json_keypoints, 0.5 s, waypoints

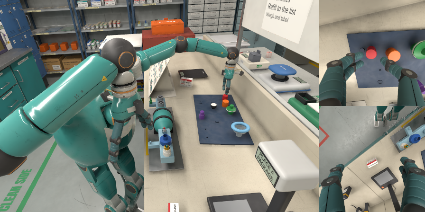R 384 -214 325, 0 0 -100, 0 100 0, 126, tips 0 -75 146, 12 74 147, -12 74 147. L 442 628 83, -1 0 -100, 35 -94 0, 38, tips 0 29 146, 12 -27 146, -12 -27 147. Base. Camera 671 -517 694, -45 71 -54, 86 51 -5
{"right": {"points": [383.8, -213.6, 445.4, 383.5, -286.8, 325.5, 383.6, -140.7, 325.3], "thumb": [0.0, -74.9, 145.6], "index": [11.5, 73.6, 146.7], "middle": [-11.5, 73.6, 146.7]}, "left": {"points": [443.3, 628.4, 202.6, 452.5, 600.6, 82.6, 432.1, 655.4, 82.6], "thumb": [0.0, 28.5, 145.7], "index": [11.5, -27.1, 146.5], "middle": [-11.5, -26.9, 147.1]}, "base": [0.0, 0.0, 0.000]}

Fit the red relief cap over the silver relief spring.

{"right": {"points": [384.0, -213.7, 445.1, 383.6, -286.9, 325.2, 383.7, -140.8, 325.0]}, "left": {"points": [443.6, 629.7, 185.5, 452.9, 602.0, 65.6, 432.1, 656.5, 65.5], "thumb": [0.0, 28.1, 145.7], "index": [11.5, -26.6, 147.2], "middle": [-11.5, -27.0, 147.0]}}
